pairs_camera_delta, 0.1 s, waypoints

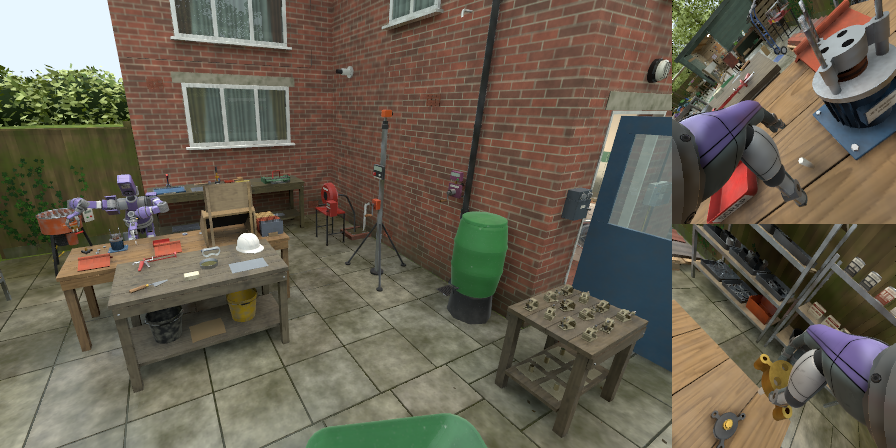R -2399 20 2996, -5 95 30, -72 17 -67, 42, tips 15 17 125, 24 76 126, 6 72 126, -10 43 56. L -2000 125 3252, 9 94 33, -38 -28 88, 96, tips 15 12 123, 24 -102 125, 6 -106 125, -10 -40 66. Base. Camera 2097, 1 -94 -34

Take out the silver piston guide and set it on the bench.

R: position x=+1 y=-2 z=+0 rotation rx=+0.1 ry=+0.1 rz=+0.0 grip=-15 thumb thumb_x=+1 thumb_y=+23 thumb_z=-5 index index_x=-2 index_y=-11 index_z=-2 middle middle_x=+1 middle_y=-12 middle_z=-4 ring ring_x=+0 ring_y=+0 ring_z=+0 | L: position x=+0 y=+0 z=+0 rotation rx=+0.5 ry=+0.0 rz=+0.0 thumb thumb_x=+0 thumb_y=+0 thumb_z=+0 index index_x=+0 index_y=-4 index_z=-1 middle middle_x=+0 middle_y=+0 middle_z=+0 ring ring_x=+0 ring_y=+0 ring_z=+0 | base forward=+0 left=+0 turn_left=+0.0
